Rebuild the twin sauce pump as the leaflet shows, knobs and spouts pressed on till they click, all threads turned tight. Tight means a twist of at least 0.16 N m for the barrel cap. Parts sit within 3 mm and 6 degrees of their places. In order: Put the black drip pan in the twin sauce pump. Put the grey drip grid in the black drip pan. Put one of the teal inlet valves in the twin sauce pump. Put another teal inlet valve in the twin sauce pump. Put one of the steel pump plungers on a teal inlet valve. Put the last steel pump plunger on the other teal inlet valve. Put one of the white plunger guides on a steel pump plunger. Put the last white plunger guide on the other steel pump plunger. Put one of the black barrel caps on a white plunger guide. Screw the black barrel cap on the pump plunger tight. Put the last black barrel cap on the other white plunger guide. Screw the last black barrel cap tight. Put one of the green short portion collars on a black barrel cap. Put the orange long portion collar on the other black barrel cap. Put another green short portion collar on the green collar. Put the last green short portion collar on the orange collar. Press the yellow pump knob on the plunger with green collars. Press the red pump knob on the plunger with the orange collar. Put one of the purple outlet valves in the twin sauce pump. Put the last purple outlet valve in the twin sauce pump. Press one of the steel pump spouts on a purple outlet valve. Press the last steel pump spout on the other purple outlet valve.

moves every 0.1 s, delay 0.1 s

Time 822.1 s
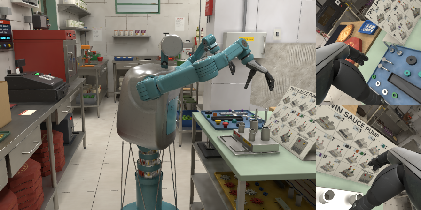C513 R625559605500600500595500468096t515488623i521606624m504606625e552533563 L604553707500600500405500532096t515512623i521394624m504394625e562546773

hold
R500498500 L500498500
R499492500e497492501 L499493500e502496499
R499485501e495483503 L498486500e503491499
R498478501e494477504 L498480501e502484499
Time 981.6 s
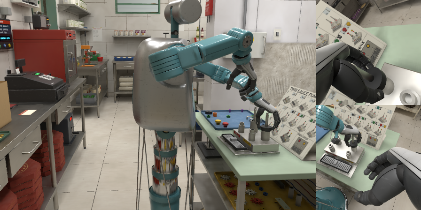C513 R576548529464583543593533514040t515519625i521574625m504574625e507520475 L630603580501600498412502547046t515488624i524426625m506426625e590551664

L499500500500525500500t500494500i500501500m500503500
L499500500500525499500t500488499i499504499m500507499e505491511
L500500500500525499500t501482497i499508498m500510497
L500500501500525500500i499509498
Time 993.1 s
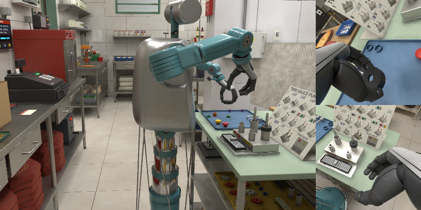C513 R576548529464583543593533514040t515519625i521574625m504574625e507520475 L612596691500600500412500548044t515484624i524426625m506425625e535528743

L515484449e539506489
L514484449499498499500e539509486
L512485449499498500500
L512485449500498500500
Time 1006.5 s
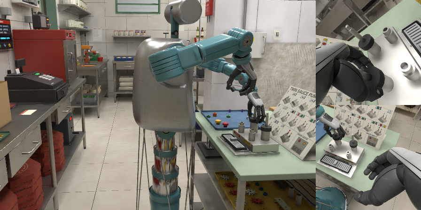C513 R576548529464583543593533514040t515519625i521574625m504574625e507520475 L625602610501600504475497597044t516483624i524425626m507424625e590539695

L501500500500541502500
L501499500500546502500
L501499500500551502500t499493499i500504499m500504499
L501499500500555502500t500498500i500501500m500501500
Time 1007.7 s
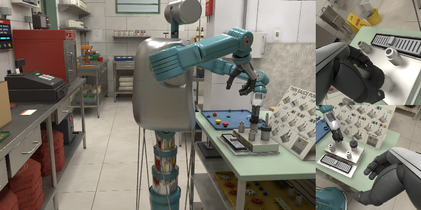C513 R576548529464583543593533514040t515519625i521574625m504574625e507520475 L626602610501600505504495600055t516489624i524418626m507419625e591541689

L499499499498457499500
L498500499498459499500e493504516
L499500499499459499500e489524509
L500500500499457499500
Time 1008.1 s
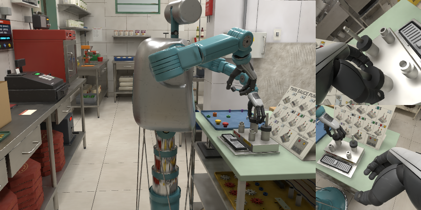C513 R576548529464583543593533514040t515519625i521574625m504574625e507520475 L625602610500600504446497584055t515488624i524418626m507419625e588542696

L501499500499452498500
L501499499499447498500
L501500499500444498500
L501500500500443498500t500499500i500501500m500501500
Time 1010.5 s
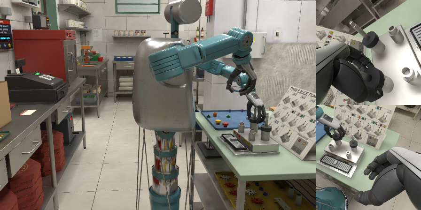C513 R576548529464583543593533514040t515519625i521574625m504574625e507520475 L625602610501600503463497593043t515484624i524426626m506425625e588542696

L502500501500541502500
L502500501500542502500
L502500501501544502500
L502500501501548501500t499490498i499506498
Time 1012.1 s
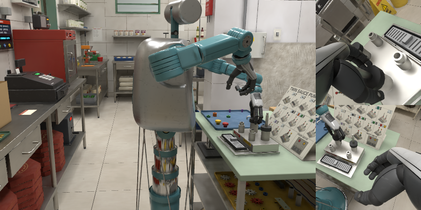C513 R576548529464583543593533514040t515519625i521574625m504574625e507520475 L625603610501600504481496598056t515489624i524417625m506419625e590540694

L498500499499458499500e487528508
L500500499499455499500e487535500
L502499500499450498500
L502499500500445498500
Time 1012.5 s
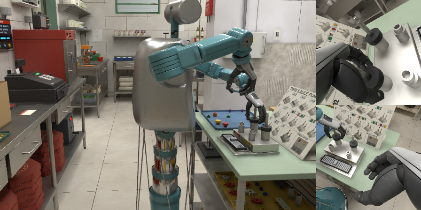C513 R576548529464583543593533514040t515519625i521574625m504574625e507520475 L625603610499600503425497566055t515488624i524418625m506418625e585552695

L501499500500443498500
L500500499500443497500t500497500i500504500m500503500
L500500499500443498500t500495500i500505500m500505500
L500500500501448499500i500505500m500505500e499511450
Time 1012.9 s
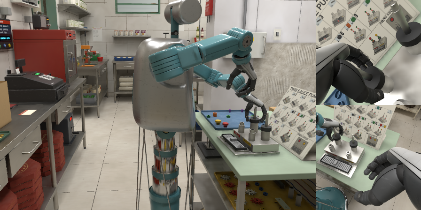C513 R576548529464583543593533514040t515519625i521574625m504574625e507520475 L626602610500600501401500489050t515486624i524422625m506421625e584561678

L499501500501468499500t500495500i500505500m500505500
L499501500502494500500t500501500i500504500m500505500
L499501501501524501500i500505500m500500499
L499501501501545502500t501497499i499500500m500501499e502488542
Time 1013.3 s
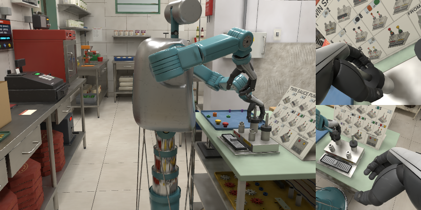C513 R576548529464583543593533514040t515519625i521574625m504574625e507520475 L626602610500600502403501476046t515486625i524426625m506424625e584562674

L499501500501555502500t501491499i499501500m500502499
L499500500500557502500t500487498i499504499m500505499
L499500500500557502500t500489499e500479539
L499500500500556502500i500507499m500506499
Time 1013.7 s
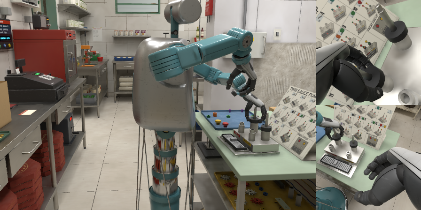C513 R576548529464583543593533514040t515519625i521574625m504574625e507519475 L625603610500600504416498554044t515483624i523424625m506424625e585554692

L500500500500551502500e507473516
L500500500499546502500t500490499
L500500501500544502500
L500500501500543502500
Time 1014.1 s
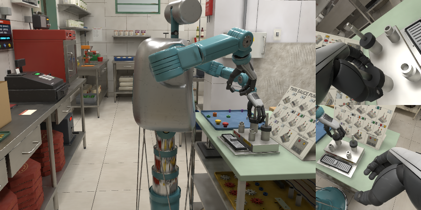C513 R576548529464583543593533514040t515519625i521574625m504574625e507520475 L625603610501600504472497596044t515483624i524424625m506424625e587545695

L501500500500544502500
L501500500500548502500
L500500500501553502500t499492499i499505500m500504500
L500500500501555502500t499497500i500502500m500502500
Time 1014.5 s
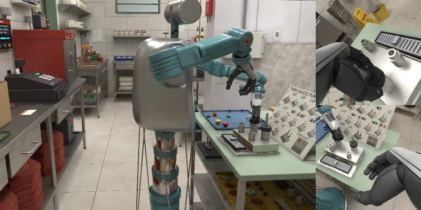C513 R576548529464583543593533514040t515519625i521574625m504574625e507520475 L625603610501600503540497591044t515483624i524424625m506424625e591546682

L500500500501554502500t500501500i500499500m500499500
L500500500501537501500t500501500
L500500500501515500500t500502500i500498500m500498500
Lt500502500i500498500m500497500
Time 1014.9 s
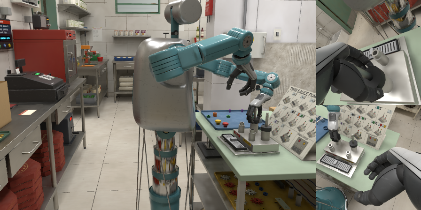C513 R576548529464583543593533514040t515519625i521574625m504574625e507520475 L625603610501600502581498558047t515485625i524422625m506423625e593543662

Lt500504500i500496500m500496500
hold
Lt500502500m500498500
L500500499500499500500
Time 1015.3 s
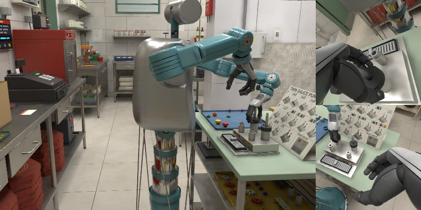C513 R576548529464583543593533514040t515519625i521574625m504574625e507520475 L625603610501600503581498558055t515489625i524419625m506419625e593543662

L500500500500484500500m500499500e500502523
L500501500500464499500
L500501502500452499500
L500499501499450498500t500499500e491505557
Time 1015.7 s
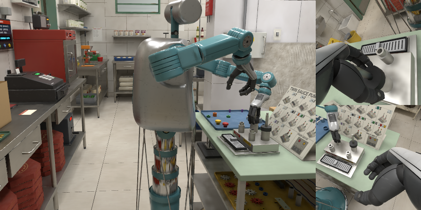C513 R576548529464583543593533514040t515519625i521574625m504574625e507520475 L626603610501600504549496587055t515489625i524419625m506418625e592545678

L499499500498451498500
L499499499498453499500
L499500500498455499500
L500500500499457499500e492502518
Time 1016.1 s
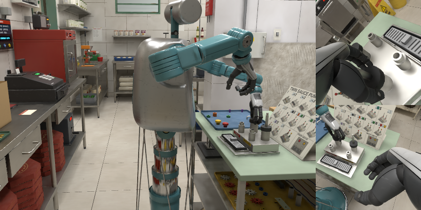C513 R576548529464583543593533514040t515519625i521574625m504574625e507520475 L625603610501600504482496598055t515488625i524419625m506418625e588544694

L499500500499457499500
L500500499499455499500
L501499499499453498500
L501499499500451498500
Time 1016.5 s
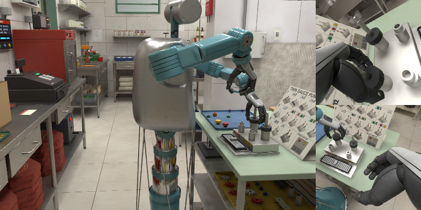C513 R576548529464583543593533514040t515519625i521574625m504574625e507520475 L625603610500600503426498567055t515488625i524419625m506418625e586549695

L501500500500450498500
L500500500500449498500e502517465
L500500500500449498500t500497500i500503500m500503500
L500500500500449499500t500495500i500505500m500505500
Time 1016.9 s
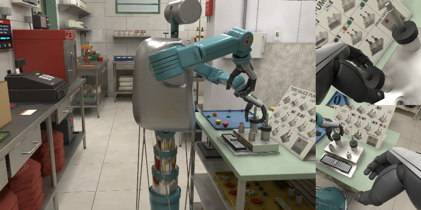C513 R576548529464583543593533514040t515519625i521574625m504574625e507520475 L625603610500600502400500500054t515488625i524419625m506419625e586557681

L500500500501454499500i500505500
L499501500501472499500t500495500i500505500m500505500
L499501500501495500500t500501500i500505500m500505500
L500501500501524501500t500499500i500501500m500501500e504491522
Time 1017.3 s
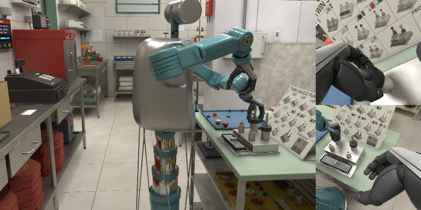C513 R576548529464583543593533514040t515519625i521574625m504574625e507520475 L625603610501600502409501460045t515485625i524424626m506424625e585561670

L500501500501546502500t500494499i499502499m500502499
L499501501501555502500t500489498i499504499m500503499
L499500501501557502500t500489498e499482547
L500500501500557502500t500489498i500506499m500505499
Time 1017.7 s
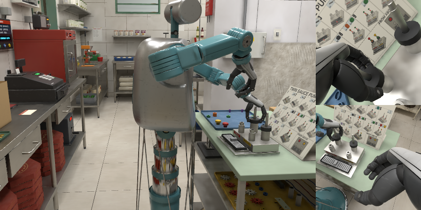C513 R576548529464583543593533514040t515519625i521574625m504574625e507520475 L625603610500600504409499542044t516483624i524424625m506424625e586554688

L500500501500556502500t499490499
L500500501500550502500e505472517
L500500501500545502500
L501500501500542502500
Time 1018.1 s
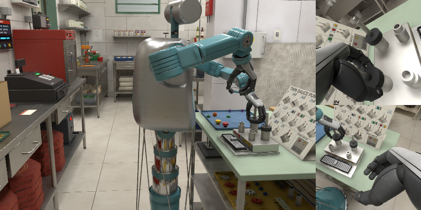C513 R576548529464583543593533514040t515519625i521574625m504574625e507519475 L625603610501600504452497588044t515483624i524425625m506424625e587544696

L501500501500542502500
L502500501500542502500
L502500500500545502500
L501499500500550502500
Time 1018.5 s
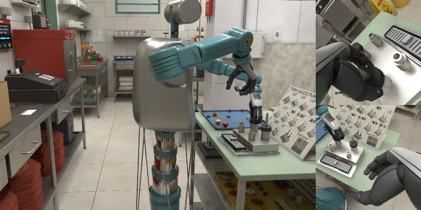C513 R576548529464583543593533514040t515519625i521574625m504574625e507519475 L625603610501600503513497599044t516483625i524425625m506424625e590544689

L501499500500555502500t499495500i499503500m500502500
L501500500501556502500t499500500i499500500m500500501
L501499499501542501500t500501500i500499500m500499500
L500499498500520501500t500502500i500499500m500499500
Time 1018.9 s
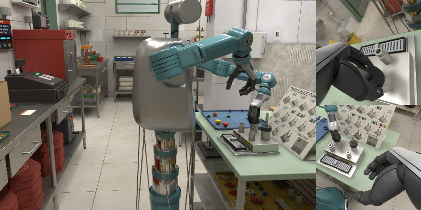C513 R576548529464583543593533514040t515519625i521574625m504574625e507519475 L625603610501600502576498565046t516484625i524423625m506423626e593543666

L500500499500491500500t500502500i500498500m500498500e501499510
L500500501501464499500t500503500i500497500m500496500
L500500501500450499500t500504500
L499500500499447499500t499503500i500498500e491502557
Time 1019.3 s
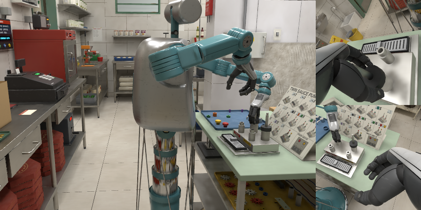C513 R576548529464583543593533514040t515519625i521574625m504574625e507519475 L626603610501600504545496589053t516488625i524420625m506420625e592544679

L500499500499449498500t499501500i500498500m500499500
L500499500499453498500
L499499499498457499500e492500524
L498500499498458499500e489518514
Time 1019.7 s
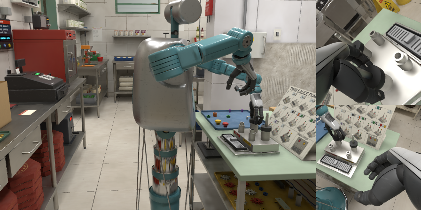C513 R576548529464583543593533514040t515519625i521574625m504574625e507520475 L626603610501600504477496597055t515489625i524418625m506419625e589542694

L499500499499456499500e487529506
L501500500499453499500
L501499499499449498500
L501499499500445498500
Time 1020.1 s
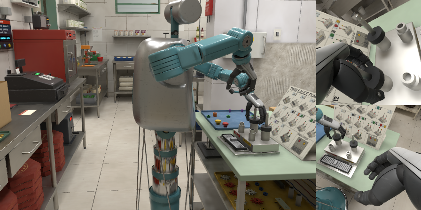C513 R576548529464583543593533514040t515519625i521574625m504574625e507520475 L625603610500600503421498561055t515489625i524418625m506419625e585553694

L501500500500443498500
L501500500500443498500t500496500i500504500m500504500
L500500500501443498500t500495500i500505500m500505500e500514448
L499500500501450499500t500495500i500505500m500505500
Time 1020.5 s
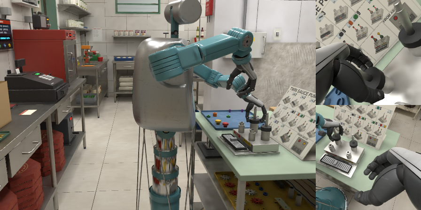C513 R576548529464583543593533514040t515519625i521574625m504574625e507520475 L626603610500600502402500483049t515486625i524421625m506422625e584561676

L499500500501470499500t500495500i500505500m500505500
Lt500500499i500505500m500505500
Lt500500499i499500500m500501499
Lt501495499i499501500m500502499
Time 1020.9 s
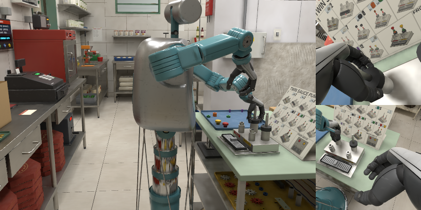C513 R576548529464583543593533514040t515519625i521574625m504574625e507520475 L626603610501600502409501458046t515486624i524425625m507424626e584563669

Lt501490499i499502500m500503499
Lt501488499i500505499m500505499
L500500500500506500500t501487498i500507499m499507498
L500500500500524501500t501484498i499508499m499509498
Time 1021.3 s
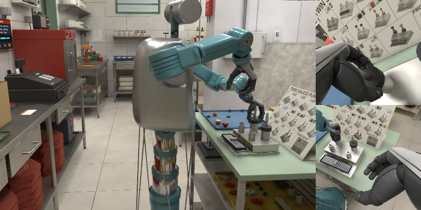C513 R576548529464583543593533514040t515519625i521574625m504574625e507520475 L625603610501600502408501461044t516483624i524425625m507424625e584563669

L500500500501541501500e504489539
L500500500501549502500t500483497i499509498m500509498
L500501500500550502500t500482497
L500501501499550502500t499482497
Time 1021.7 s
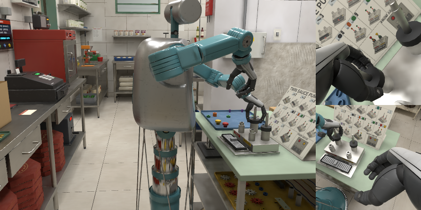C513 R576548529464583543593533514040t515519625i521574625m504574625e507520475 L625603610500600504403499525043t516483624i523426625m506425625e585558686

L500500501500550502500i500508499e501479532
L500500501500550502500
L500500501500549502500
L501500501499547502500e508478503
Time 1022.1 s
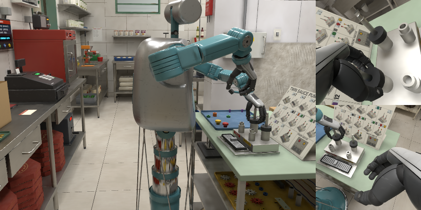C513 R576548529464583543593533514040t515519625i521574625m504574625e507520475 L625603610501600504445497583043t516483625i524426625m506425625e586549696

L501500501500545502500
L501500500500544501500
L502500500500545502500
L502500500500547502500
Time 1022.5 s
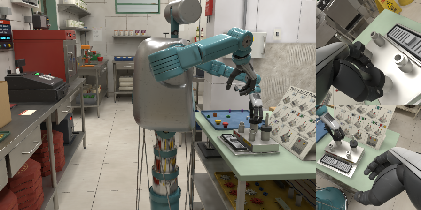C513 R576548529464583543593533514040t515519625i521574625m504574625e507520475 L625603610501600503507497600043t516483625i524426625m506425625e589546690

L501500500501549501500t499484497i499507499m500508498
L501500500501550501500t499493499i499503499m500504499
L502500499501550502500t500501500i500499500m499500500
L501499499501536501500m500499500
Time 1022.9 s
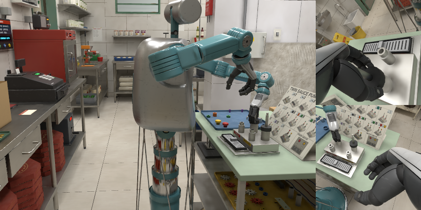C513 R576548529464583543593533514040t515519625i521574625m504574625e507520475 L625603610501600502571498570045t517484625i524424625m506424625e593544668

Lt499502500i500499500m500499500
L500500501501488500500t499502500i500499500m500498500
L500500501500465499500t499504500i500497500m500496500e499506548
L500500501500451499500i500495500m500495500
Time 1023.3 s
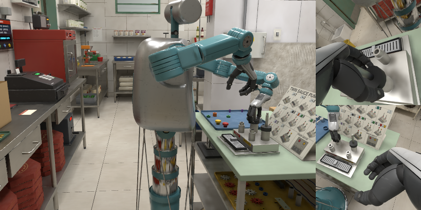C513 R576548529464583543593533514040t515519625i521574625m504574625e507520475 L626603610501600503564496577050t516487625i524422625m506422625e593544672

L499500501499446499500
L499500500499447499500t499500500
L498500499498451499500
L499499499498454499500i499500500e486513524
